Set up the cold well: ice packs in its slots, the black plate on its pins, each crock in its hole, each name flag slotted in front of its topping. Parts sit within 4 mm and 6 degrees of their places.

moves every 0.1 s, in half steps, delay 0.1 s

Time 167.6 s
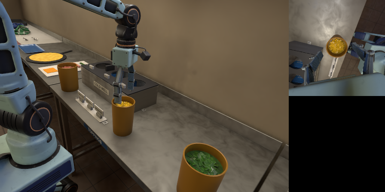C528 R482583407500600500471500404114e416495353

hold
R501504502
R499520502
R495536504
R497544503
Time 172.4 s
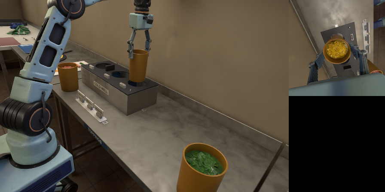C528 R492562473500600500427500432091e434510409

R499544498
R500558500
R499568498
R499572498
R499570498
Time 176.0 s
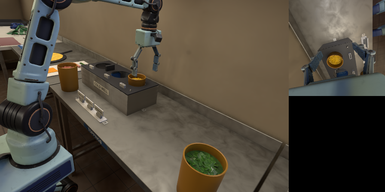C528 R502574446499600501427500432116e431503396

R539512404498500501500
R541512401
R539510402
R538510400498500499504
R539510402
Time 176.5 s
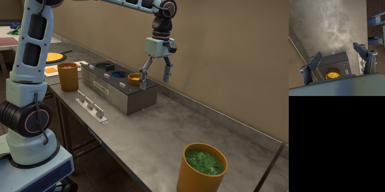C528 R514577416499600500427500432125e433499385

R537510402
R539512402
R539510402500500500505
R539510402
R539510402
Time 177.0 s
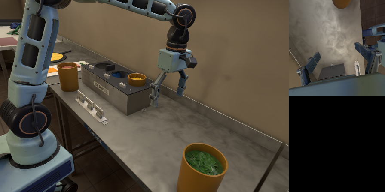C528 R524580392499600501427500432130e437499381

R539512402
R539510402498500499504
R539510402
R539510402
R539512402
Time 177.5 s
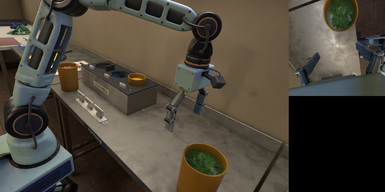C528 R535583365499600500427500432134e447503379

R537510404500500500504
R532510416
R528508430
R518504453498502499500
R510502476
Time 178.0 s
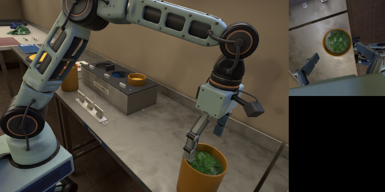C528 R544586342499600501427500432138e462509374

R504500491
hold
hold
R500500500
hold
hold
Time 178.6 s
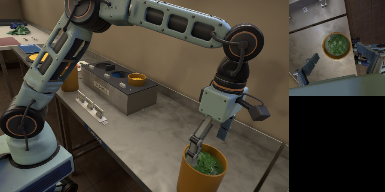C528 R545586340500600500427500432138e463510373

R500504500
R502520499
R503538497
R501546498
R500542500
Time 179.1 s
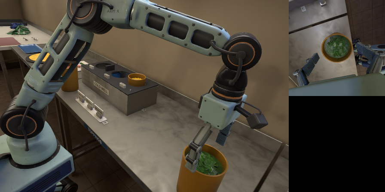C528 R545591340499600500427500432138e464511373

R501530502499498498500e505504509
R500520500
hold
hold
R500500500
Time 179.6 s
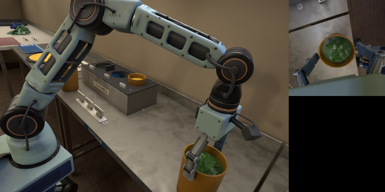C528 R545597340500600500427500432138e465512375

R500500500500500500466
hold
hold
hold
hold
hold
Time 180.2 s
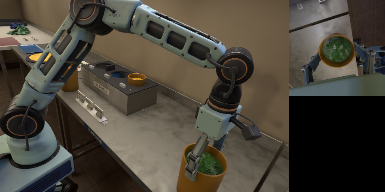C528 R545597340500600500427500431117e465512374

hold
hold
R500480500
R500462500
R502458499
R500466500
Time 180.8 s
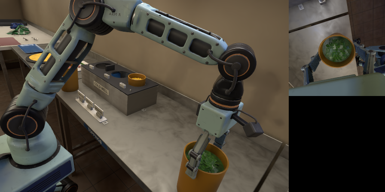C528 R545594340500600500427500431116e465511374

R500478500
hold
hold
hold
hold
B500503500
